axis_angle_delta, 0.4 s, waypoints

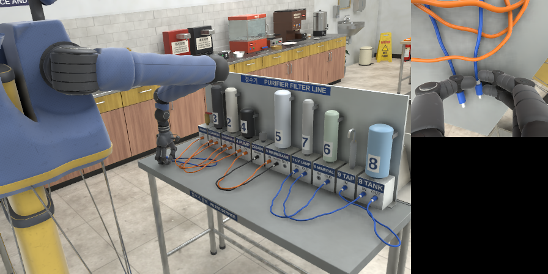R 569 217 1, -1 0 -100, -90 -44 1, 6, tips 0 -17 158, 15 6 159, -15 16 159. Camera -225 -1323 788, 52 77 -36, 81 -59 -8

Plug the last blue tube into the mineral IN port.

position: 0.0 0.0 1.4; rotation: 0.91 0.40 -0.11 3.3; gripper: 0.0; thumb: 0.0 0.6 -0.2; index: 0.0 -0.5 -0.2; middle: 0.0 -0.6 -0.1
